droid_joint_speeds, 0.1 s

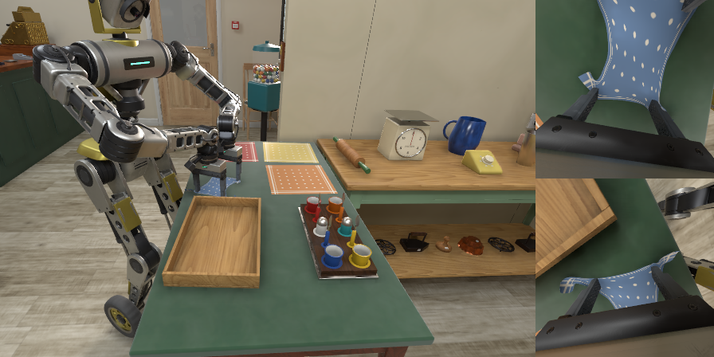R joints 62 11 -98 94 62 -79 -11, 341 21 13, 0 1 -100, -99 -15 0, 89. L joints 30 42 -62 116 46 -91 -23, 320 159 13, 0 -1 -100, -100 -10 0, 88. Torso joints 428. Base. Camera 909 -700 543, -38 80 -46, 89 45 4

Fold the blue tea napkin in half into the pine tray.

[-0.05, -0.02, -0.03, -0.09, -0.04, 0.06, -0.04, 0.18, -0.02, -0.02, -0.02, -0.06, -0.03, 0.05, -0.02, 0.20, 0.000, 0.000, 0.000, 0.00]
